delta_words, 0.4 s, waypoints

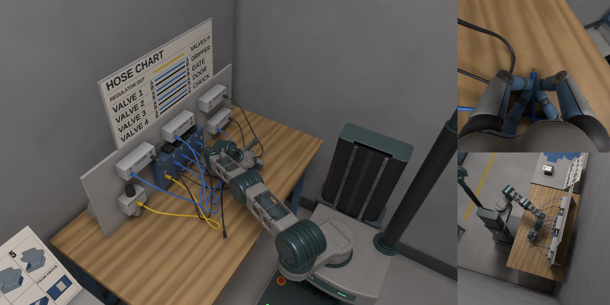R 134 1125 1095, 53 77 36, -5 45 -89, 5, tips 0 -11 151, 8 0 149, 0 13 152, -13 0 152. Base. Camera 1146, 1 69 73, 100 -1 0

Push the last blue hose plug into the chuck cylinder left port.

R up 14 ccw 1 tipright 1 close 5t500499501i499500501m500494498r506500498 B500500500
